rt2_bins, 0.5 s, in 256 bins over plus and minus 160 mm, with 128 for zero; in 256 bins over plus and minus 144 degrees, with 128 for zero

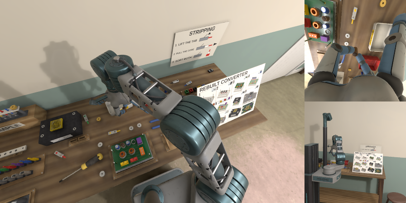R -67 545 178, 0 -1 -100, 52 85 -1, 13, tips 0 -16 156, 120 0 142, 0 16 156, -120 0 142. Base. Head 70 58. Camera -36 228 696, 18 50 -85, 94 -34 0

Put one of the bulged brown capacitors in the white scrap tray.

0 132 201 87 128 128 115 255 128 128 128 128 128 128 128 128 128 128 128 128 128 128 128 128 128
